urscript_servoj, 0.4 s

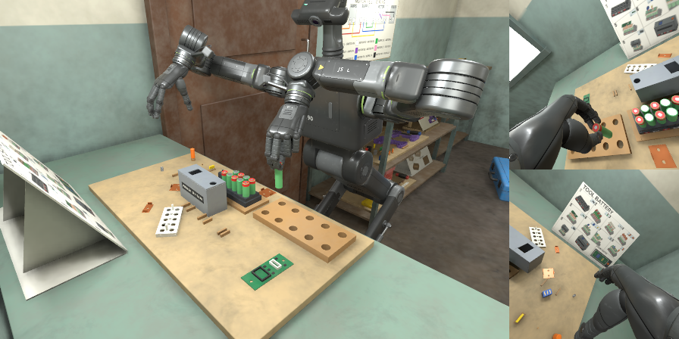R joints 122 64 -85 117 -99 86 -128, 488 -269 211, 0 0 -100, 100 0 0, 96, tips 15 -12 123, 21 106 124, 4 106 125, -13 107 122, -28 104 102. L joints 122 41 -92 128 75 -98 101, 444 139 156, 0 0 -100, -95 -31 0, 11, tips 15 -35 124, 23 -62 125, 6 -60 125, -10 -42 56, -22 -42 51. Torso joints 177. Base. Camera 952 608 468, -61 -67 -43, -74 68 -1
servoj([2.1291, 1.1231, -1.4819, 2.0363, -1.7360, 1.4931, -2.2278]) # right
rq_move(0) # right
set_thumb([0.015, -0.012, 0.123]) # right
set_index([0.021, 0.106, 0.124]) # right
set_middle([0.004, 0.106, 0.125]) # right
set_ring([-0.013, 0.107, 0.122]) # right
set_little([-0.028, 0.104, 0.102]) # right
servoj([2.1379, 0.7126, -1.6105, 2.2257, 1.3099, -1.7150, 1.7714]) # left
rq_move(226) # left
set_thumb([0.015, -0.035, 0.124]) # left
set_index([0.023, -0.062, 0.125]) # left
set_middle([0.006, -0.060, 0.125]) # left
set_ring([-0.010, -0.042, 0.056]) # left
set_little([-0.022, -0.042, 0.051]) # left
set_torso([0.177])
set_base([0.000, 0.000, 0.0000])

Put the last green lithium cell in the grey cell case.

servoj([2.1322, 1.1235, -1.4798, 2.0365, -1.7335, 1.4950, -2.2283]) # right
servoj([2.1266, 0.4738, -1.5660, 2.0770, 1.3115, -1.6064, 1.6386]) # left
rq_move(255) # left
set_thumb([0.016, -0.045, 0.121]) # left
set_index([0.022, -0.056, 0.124]) # left
set_middle([0.006, -0.056, 0.123]) # left
set_ring([-0.011, -0.043, 0.056]) # left
set_little([-0.021, -0.041, 0.051]) # left
set_torso([0.176])
set_base([0.000, 0.000, -0.0001])
